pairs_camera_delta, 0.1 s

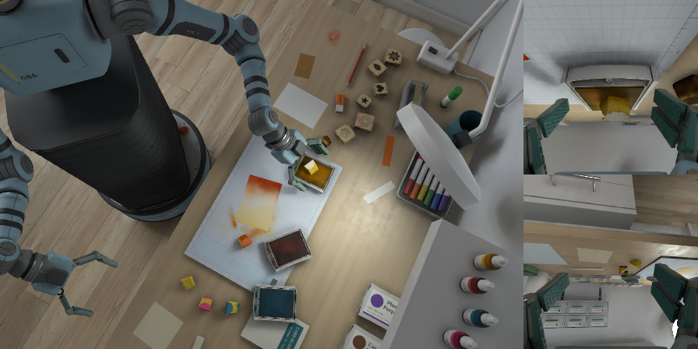R -390 278 947, 72 45 54, 35 -90 27, 112. L 146 -11 1103, 62 52 59, 48 -84 25, 112. Camera 1087, 0 -28 -96

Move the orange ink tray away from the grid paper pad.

R: position x=+0 y=+0 z=+0 grip=-1 | L: position x=-4 y=-5 z=-9 rotation rx=+0.1 ry=+0.1 rz=+0.0
